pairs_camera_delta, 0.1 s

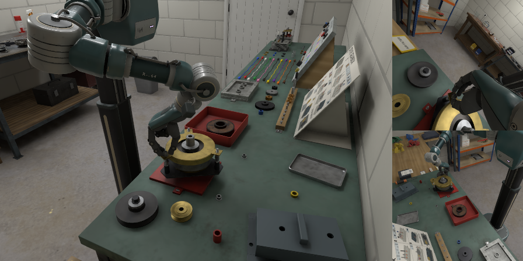R -84 54 724, 2 86 51, -99 -6 14, 12, tips 15 33 124, 24 60 125, 7 59 126, -10 40 66, -21 39 60. Base. Camera 534, -2 -86 -51

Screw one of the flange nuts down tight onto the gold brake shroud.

position x=+0 y=+3 z=+2 rotation rx=-0.3 ry=-0.6 rz=-0.3 grip=-7 thumb thumb_x=+0 thumb_y=+4 thumb_z=+0 index index_x=+0 index_y=-5 index_z=+0 middle middle_x=+0 middle_y=-1 middle_z=-1 ring ring_x=+0 ring_y=+0 ring_z=+0 little little_x=+1 little_y=+0 little_z=-1
